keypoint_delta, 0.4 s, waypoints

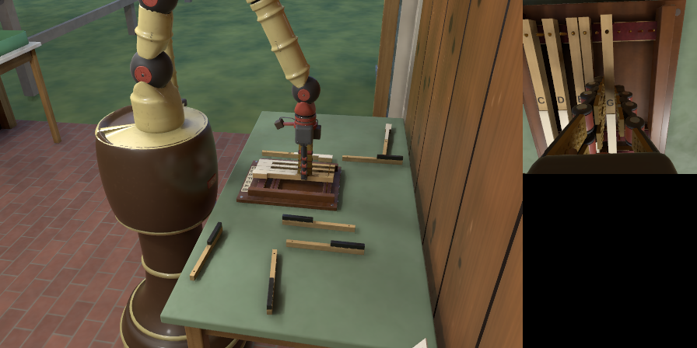R 113 752 1241, 0 100 0, -19 0 -98, 11. Base. Camera 1640, -2 52 85, 100 3 0

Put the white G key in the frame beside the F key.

R500506501497499488501499510
